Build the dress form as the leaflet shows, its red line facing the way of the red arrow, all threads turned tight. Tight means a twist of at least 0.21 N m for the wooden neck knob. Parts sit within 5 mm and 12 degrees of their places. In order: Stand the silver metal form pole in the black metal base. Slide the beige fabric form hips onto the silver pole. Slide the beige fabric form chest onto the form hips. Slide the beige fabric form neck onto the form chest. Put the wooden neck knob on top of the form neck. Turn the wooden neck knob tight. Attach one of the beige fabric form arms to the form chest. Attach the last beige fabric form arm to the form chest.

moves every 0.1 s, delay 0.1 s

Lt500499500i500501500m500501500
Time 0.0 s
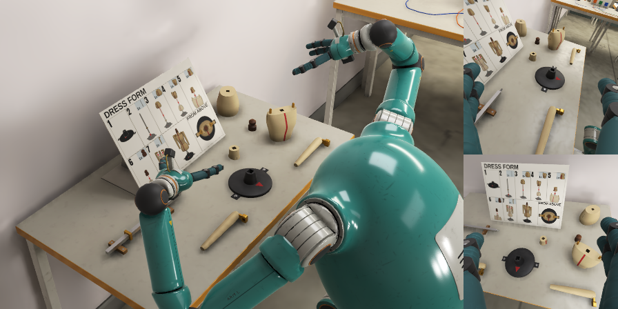C537 R550698624419549532538502593126t500425646i512574647m488574647e634718650 L471733544531532590595487472126t500575645i512426647m488426647e474773449

L499500500498500501500t500491500i500509500m500509500
L498500501494501504500t500488500i500512500m500512500
L497501503490501506500t500489500i500511500m500511500
L494503505487502507500t500492500i500511500m500511500
L491505506485502508500t500494500i500511500m500511500
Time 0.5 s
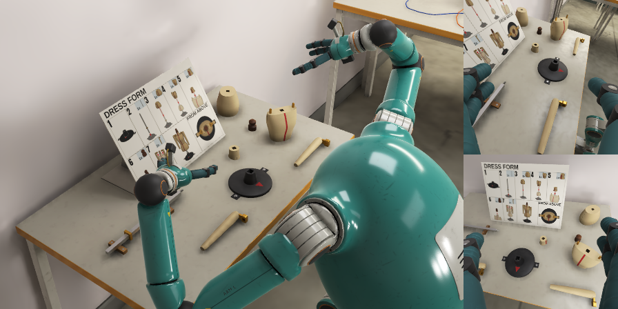C537 R550698623419549532538502593126t500425646i512574647m488574647e634718650 L470734545530543585595490472106t500562646i512439647m488439647e471768450

L489507507484502509500t500494500i500511500m500511500
L487509508484503509500t500494500i500511500m500511500
L486511509485503509500t500493500i500511500m500511500
L485513510485503509500t500492500i500511500m500511500
L485514510484503508500t500492500i500511500m500511500
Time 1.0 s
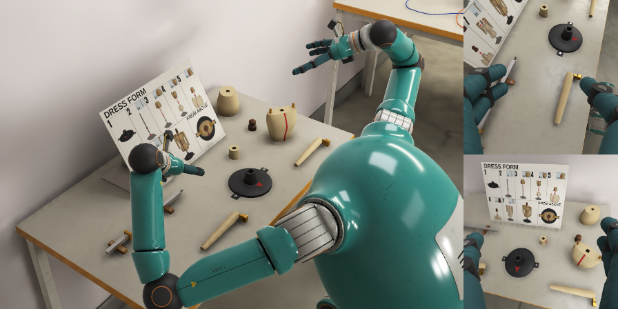C537 R550699623419549532538502593126t500425646i512574647m488574647e634718650 L463739549524569568595497469079t500553646i512456647m488456647e461752455

L484516510484503508500t500491500i500511500m500511500
L483518511484504508500t500491500i500505500m500505500
L483520511485504509500t500491500i500505500m500505500e493483524
L484521511485505509500t500489500e494478520
L483523511485505508500t500497499i500505499m500505499e495477518
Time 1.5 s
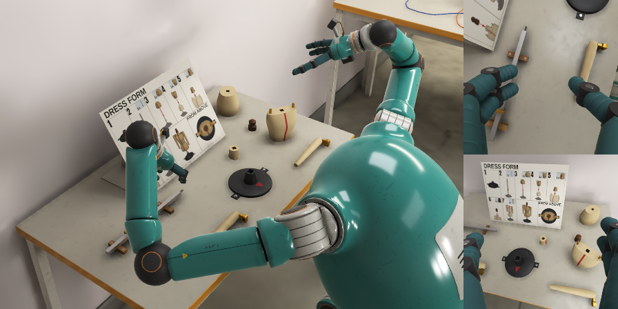C537 R550699624419549532538502593126t500425646i512574647m488574647e634718650 L454749554516589542593501463055t500539646i512467647m488467647e456741468

L482525511485505508500t500490498i500510498m500510498e496480523
L483528511484505508500t500496499i500502499m500502499e498485525
L483528511485505508500t500491498i500504499m500504499e499487527
L483529511486506509500t500501501i500495501m500495501e500488527
L484531510486507509500e502495528
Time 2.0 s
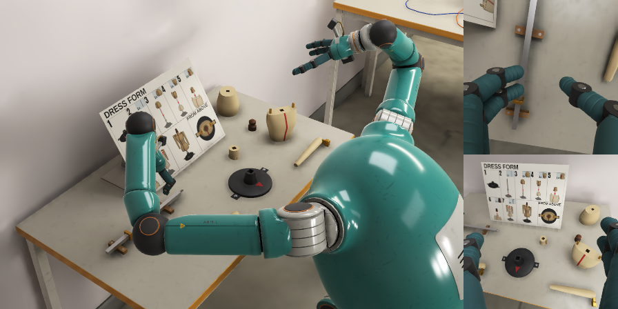C537 R550699624419549532538502593126t500425646i512574647m488574647e634718650 L444764559506599513589501454038t500528644i512474646m488474646e454731481

L485531509486507508500e504501528
L488531507486506508500
L491526505489506507500
L495519503492505506500
L498511500495503504500e501497508
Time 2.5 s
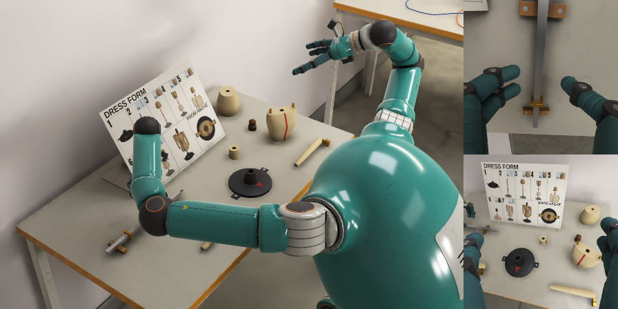C537 R550699624419549532538502593126t500425646i512574647m488574647e634718650 L437779562493599489582500443045t500532646i512469647m488469647e456731496

hold
L500500500
hold
L500500500t500499500i500501500m500501500
L499507499t500495500i500505500m500505500
L499516498
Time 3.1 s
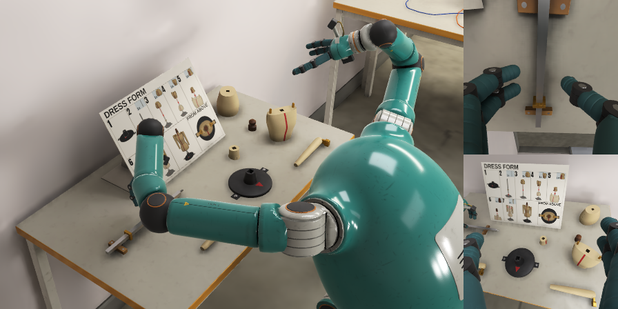C537 R550698623419549532538502593126t500425646i512574647m488574647e634718650 L437781562490599486581500442045t500532646i512469647m488469647e456731497

L499521497t500495500i500505500m500505500
L499519497t500495500i500505500m500505500
L499516498500499500500t500495500i500505500m500505500
L499514498t500494500i500505500m500505500
L499510499t500495500i500505500m500505500
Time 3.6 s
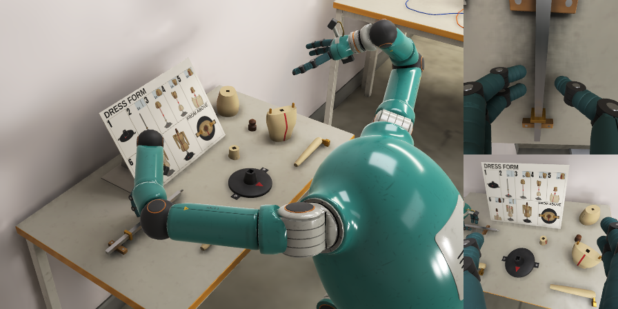C537 R550698623419549532538502593126t500425646i512574647m488574647e634718650 L436790561490599486582500442030t500524646i512477647m488477647e457735496

Lt500495500i500505500m500505500
Lt500495500i500505500m500505500
L500500500t500495500i500505500m500505500
Lt500495500i500505500m500505500
Lt500495500i500505500m500505500
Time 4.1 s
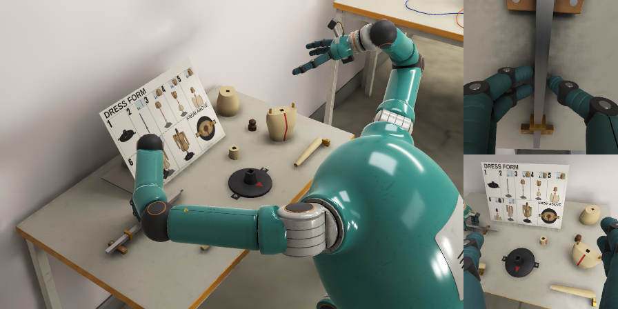C537 R550698623419549532538502593126t500425646i512574647m488574647e634718650 L436793561490599486582500443015t500516646i512484647m488484647e457736496

Lt500495500i500505500m500505500
Lt500495498i500504499m500503499
Lt500487493i500510495m500510495
Lt500479488i500516492m500516492
Lt500478488i500517492m500517492
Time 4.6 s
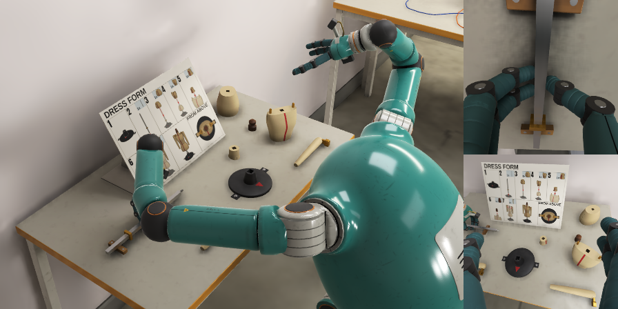C537 R550699623419549532538502593126t500425646i512574647m488574647e634718650 L436793561490599486582500443007t500512645i512488646m488488646e457736496

Li500517492m500517492
hold
L500491500
L500478500
L502464502502500499500
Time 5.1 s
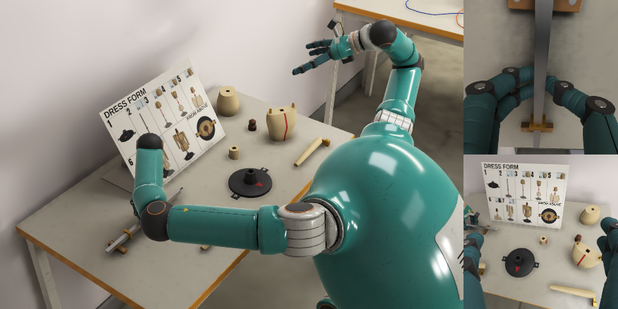C537 R550699624419549532538502593126t500425646i512574647m488574647e634718650 L436791561490599486582500443006t500511645i512488646m488488646e457736496

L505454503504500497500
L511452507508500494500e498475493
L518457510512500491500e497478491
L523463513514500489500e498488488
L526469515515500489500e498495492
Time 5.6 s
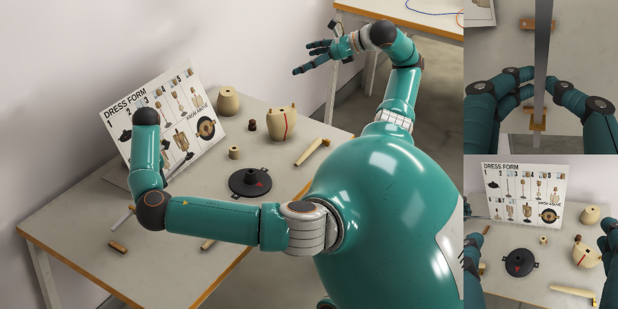C537 R550699624419549532538502593126t500425646i512574647m488574647e634718650 L442768565500600501582500442006t500511645i512488646m488488646e455725493

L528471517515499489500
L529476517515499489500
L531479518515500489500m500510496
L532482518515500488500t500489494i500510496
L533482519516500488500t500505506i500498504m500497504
